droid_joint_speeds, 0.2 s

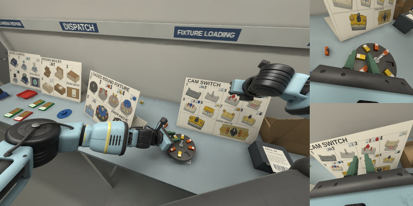R joints 90 83 -70 126 49 -82 -108, 466 -468 273, 63 -35 -69, -48 -88 0, 20. L joints 91 4 -114 86 30 -13 -126, 436 -193 57, 22 -81 -55, -97 -26 0, 32. Torso joints 499. Base. Head -12 40. Camera 122 -18 573, 75 -16 -64, -21 -98 0

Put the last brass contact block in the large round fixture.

[0.00, 0.00, 0.00, 0.00, 0.00, 0.00, 0.00, 0.82, 0.08, 0.01, 0.00, 0.07, 0.04, -0.03, 0.03, 0.64, 0.000, 0.000, 0.000, 0.00, 0.00, 0.00]
